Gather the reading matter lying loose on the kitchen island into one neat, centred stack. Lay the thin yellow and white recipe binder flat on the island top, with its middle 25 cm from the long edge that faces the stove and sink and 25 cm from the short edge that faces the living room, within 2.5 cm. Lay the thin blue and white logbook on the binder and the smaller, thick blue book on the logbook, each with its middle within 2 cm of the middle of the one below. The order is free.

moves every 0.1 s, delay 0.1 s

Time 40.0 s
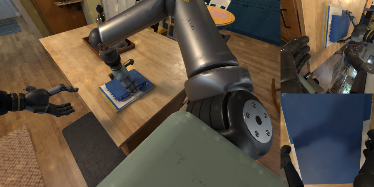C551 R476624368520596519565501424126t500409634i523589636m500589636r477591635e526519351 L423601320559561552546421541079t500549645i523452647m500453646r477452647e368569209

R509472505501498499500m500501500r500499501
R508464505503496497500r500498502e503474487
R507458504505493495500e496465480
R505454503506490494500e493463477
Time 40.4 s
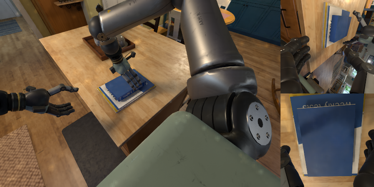C551 R478613370521595521568501427126t500408634i523590636m500591636r477592635e529513348 L423601320559561552546421541079t500549645i523452647m500453646r477452647e367569209

R505458502506490493500r500499500e492466477
R505465502505492494500e493474480
R503475501504494496500e494483485
R502485501502496497500e495488489
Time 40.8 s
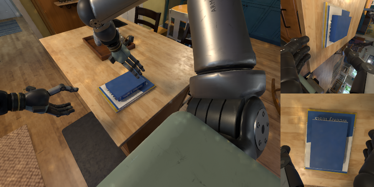C551 R481596372526591532577500437126t500408634i523590636m500591636r477590636e528498339 L423601320559561552546421541079t500549645i523452647m500453646r477452647e368569210

hold
hold
hold
R501499499
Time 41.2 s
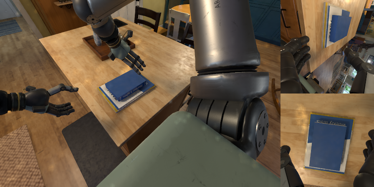C551 R481592373527590534580499440126t500408634i523590636m500591636r477590636e527495336 L423601320559561552546421541079t500549645i523452647m500453646r477452647e368569210

hold
hold
R501499500
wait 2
R501500499
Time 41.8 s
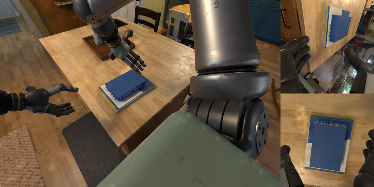C551 R481592373527590534580499439126t500408634i523590636m500591636r477590636e527495336 L423601320559561552546421541079t500549645i523452647m500453646r477452647e367569209

hold
hold
hold
hold
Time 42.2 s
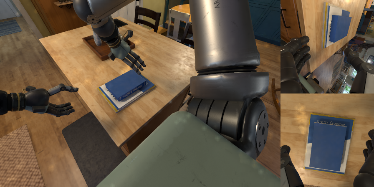C551 R481592373527590534580499439126t500408634i523590636m500591636r477590636e527495336 L423601320559561552546421541079t500549645i523452647m500453646r477452647e367569209

hold
hold
hold
hold
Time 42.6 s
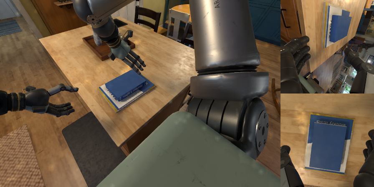C551 R481592373527590534580499439126t500408634i523590636m500591636r477590636e527495336 L423601320559561552546421541079t500549645i523452647m500453646r477452647e367569209

done
